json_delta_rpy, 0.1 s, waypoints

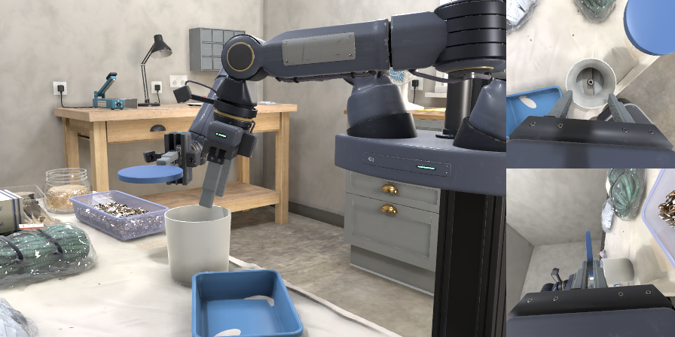R 585 -270 873, 74 67 -4, -3 -2 -100, 9. L 612 -50 861, 18 -20 -96, -74 -67 0, 67. Camera 1050 620 1042, -60 -78 -17, -79 61 0

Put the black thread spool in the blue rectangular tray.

{"right": {"position": {"x": 0.0, "y": 0.6, "z": 0.5}, "rotation": {"roll": 0.2, "pitch": 0.0, "yaw": 0.1}, "grip": 0.00}, "left": {"position": {"x": 8.5, "y": -8.5, "z": -0.3}, "rotation": {"roll": 5.7, "pitch": 4.8, "yaw": 0.3}, "grip": 0.35}}
